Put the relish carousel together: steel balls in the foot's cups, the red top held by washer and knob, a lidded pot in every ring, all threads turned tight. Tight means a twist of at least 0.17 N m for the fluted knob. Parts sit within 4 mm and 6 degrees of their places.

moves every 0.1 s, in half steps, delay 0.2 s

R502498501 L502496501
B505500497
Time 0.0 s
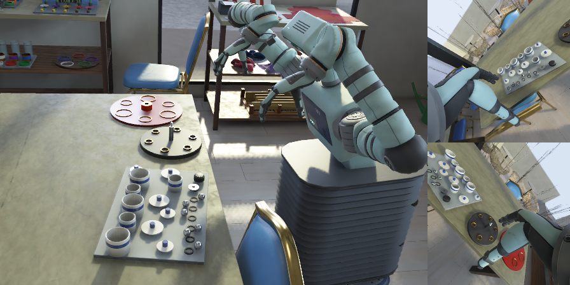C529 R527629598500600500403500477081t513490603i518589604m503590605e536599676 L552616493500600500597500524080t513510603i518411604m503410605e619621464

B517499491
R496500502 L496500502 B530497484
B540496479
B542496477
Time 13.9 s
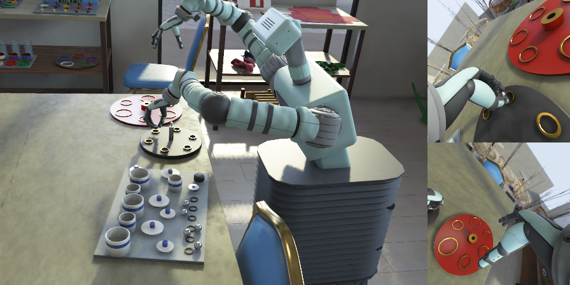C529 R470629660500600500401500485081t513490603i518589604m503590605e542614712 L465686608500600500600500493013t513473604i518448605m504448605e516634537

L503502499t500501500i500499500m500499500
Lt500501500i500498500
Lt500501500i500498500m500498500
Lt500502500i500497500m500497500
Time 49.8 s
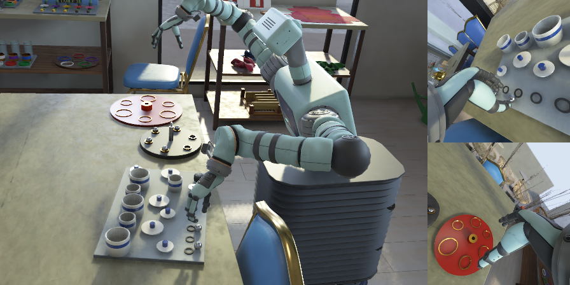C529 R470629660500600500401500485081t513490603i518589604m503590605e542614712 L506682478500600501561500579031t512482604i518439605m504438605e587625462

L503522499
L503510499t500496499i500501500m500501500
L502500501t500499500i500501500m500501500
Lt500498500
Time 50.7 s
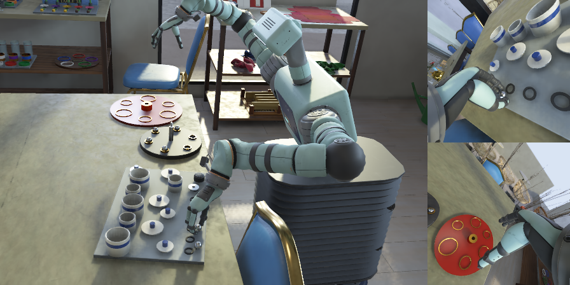C529 R470629660500600500401500485081t513490603i518589604m503590605e542614712 L506690478500600500561500579018t513475604i517445605m504443605e585626462

Lt500501500i501500500m500505500
Lt500496499i500503499m500501499
Lt500491497i500505498
Lt500490497m500501499
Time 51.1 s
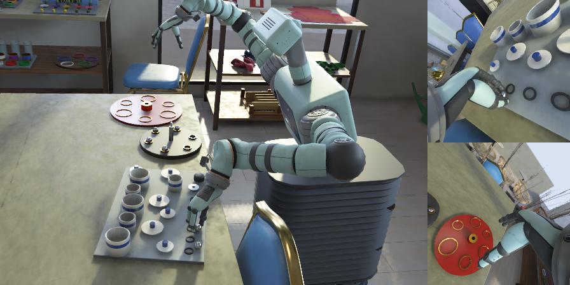C529 R470629660500600500401500485081t513490603i518589604m503590605e542614712 L506690478500600500561500579015t513475605i518447606m504448606e585626462

hold
Lt501493498m500503499
Li499505499
hold
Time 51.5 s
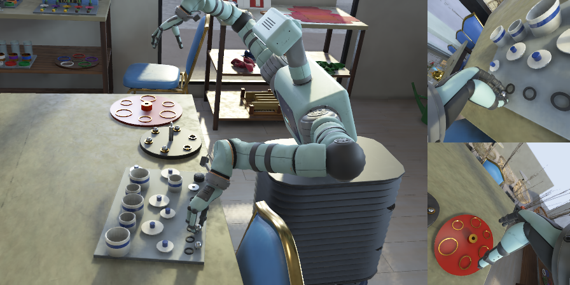C529 R470629660500600500401500485081t513490603i518589604m503590605e542614712 L506690478500600500561500579013t513473604i518447605m504447605e585626462

L502494501
L501478505
L501462517
L500462547500502500500
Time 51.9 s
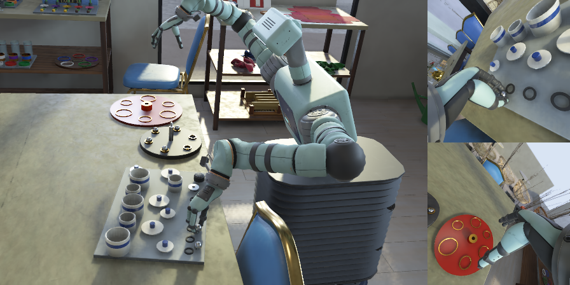C529 R470629660500600500401500485081t513490603i518589604m503590605e542614712 L506690478500600500561500579013t513473604i517447605m503447605e585626462

L498468576500506500500e455494508
L496478591500512500500
L497488598500518500500
L498494599500520500500t500492498i500506498
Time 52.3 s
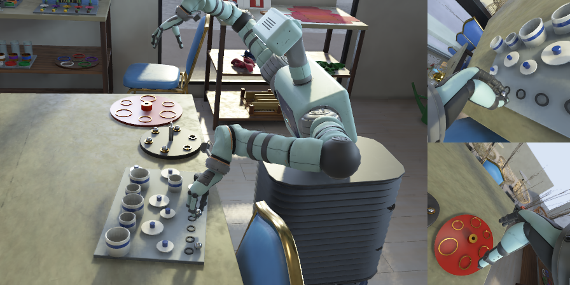C529 R470629660500600500401500485081t513490603i518589604m503590605e542614712 L505683488500600500563500578013t513473604i517447605m503447605e580625463

L498492599500522500500m500503499
L499492602500526500500t501490498i500507498m500504499
L497494601502528501500t501489497
L497494601503530499500
